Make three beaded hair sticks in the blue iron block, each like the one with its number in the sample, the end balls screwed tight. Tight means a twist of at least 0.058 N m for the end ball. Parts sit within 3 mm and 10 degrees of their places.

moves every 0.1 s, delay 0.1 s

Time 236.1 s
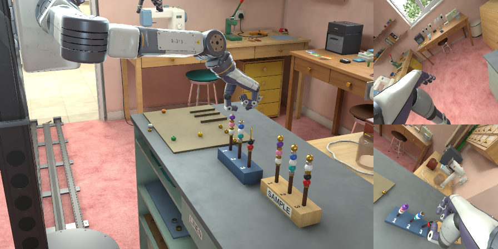C522 R541596522500600500596500530010t517529606i517565607m506543574r490540566l479539560e452535466 L458549723500600500422500437096t515512623i521394624m504394625r487393622l472396602e368537732

R473501530500478500500t500500501i500501500m500500501r500500501l500500501
R473504531500478501500i500500499
R474506530500478501500i500501500
R474510531501478501500
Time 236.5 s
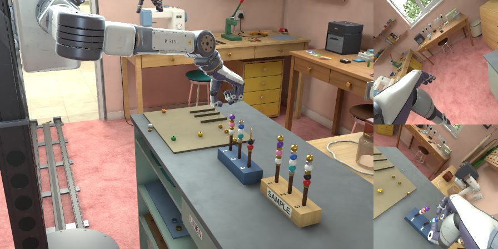C522 R530597533501600499583500556010t517529607i518565608m506543574r490540566l479539560e450534465 L458549723500600500422500437096t515512623i521394624m504394625r487393622l472396602e368537732

R474513531501477500500
R474516531500478500500t500500499i500499500
R474516531500478500500
R474516530500478500500
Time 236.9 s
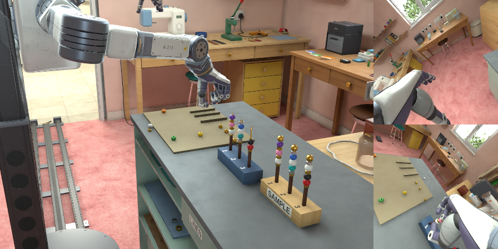C522 R520601545501600500563500577010t517529607i518566608m506543574r490540567l479539560e452536466 L458549723500600500422500437096t515512623i521394624m504394625r487393622l472396602e368537732

R474516530500478500500
R473516530500478501500
R473516531500478501500e516514509
R474516531501478500500e517513511
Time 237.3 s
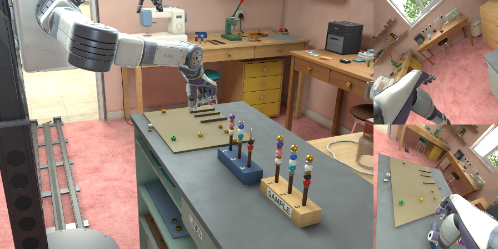C522 R511607555501600499542500591010t517529606i518565608m506543574r490540567l479539560e456541468 L458549723500600500422500437096t515512623i521394624m504394625r487393622l472396602e368537732

R474516531501478500500
R473516530500478500500
R473516530500478500500
R474516531500478500500
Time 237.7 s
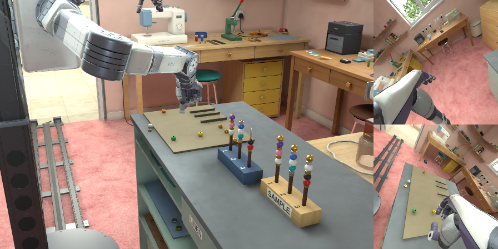C522 R500614567500600500510500599010t517529606i518565608m506543574r490540567l479539560e462547473 L458549723500600500422500437096t515512623i521394624m504394625r487393622l472396602e368537732

R474517531500478501500
R474516531500478500500
R474516530500478500500
R473516530500478500500
